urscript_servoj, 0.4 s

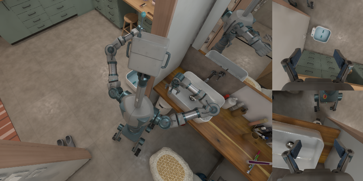R joints 121 47 -85 126 -62 98 -98, 349 -160 1045, 0 0 -100, 0 100 0, 96. L joints 137 39 -122 70 120 -97 25, 568 317 1107, 0 0 -100, 0 100 0, 96. Torso joints 271. Base. Camera -267 -148 2089, 38 22 -90, 54 -84 2
servoj([2.1167, 0.8223, -1.4874, 2.2041, -1.0890, 1.7114, -1.7126]) # right
rq_move(0) # right
servoj([2.3933, 0.6720, -2.1224, 1.2226, 2.0973, -1.6970, 0.4311]) # left
rq_move(0) # left
set_torso([0.271])
set_base([0.000, 0.000, 0.0000])

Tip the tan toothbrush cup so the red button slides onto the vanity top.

servoj([2.1182, 0.8177, -1.4873, 2.2043, -1.0885, 1.7107, -1.7080]) # right
servoj([2.3935, 0.6749, -2.1230, 1.2230, 2.0968, -1.6976, 0.4288]) # left
set_base([0.031, -0.061, 0.0815])
